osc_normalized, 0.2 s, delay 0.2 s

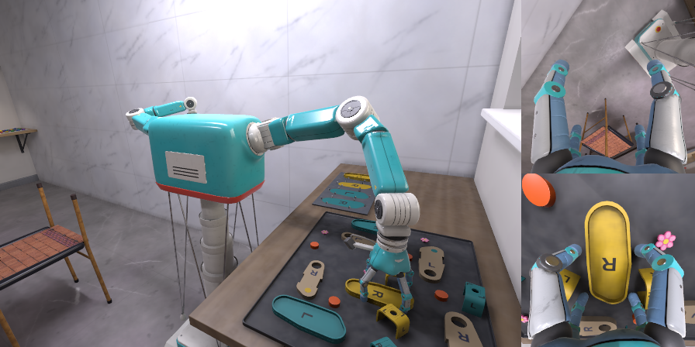R -230 -702 26, -1 0 -100, 69 -72 -1, 97, tips 0 -55 123, 55 0 124, 0 55 124, -55 0 123. L 340 376 187, 0 0 -100, 0 -100 0, 126, tips 0 73 123, 73 0 123, 0 -73 123, -73 0 123. Base. Camera -805 -718 509, 81 48 -33, 49 -87 -5

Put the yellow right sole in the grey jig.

[-0.018, 0.000, -0.002, 0.000, 0.000, 0.000, -0.54, 0.000, 0.000, 0.000, 0.000, 0.000, 0.000, 0.000, 0.000, 0.000, 0.000, 0.000, 0.000, 0.000, 0.000, 0.000, 0.000, 0.000, 0.000, -1.00, 0.000, 0.000, 0.000, 0.000, 0.000, 0.000, 0.000, 0.000, 0.000, 0.000, 0.000, 0.000, 0.000, 0.000, 0.000]
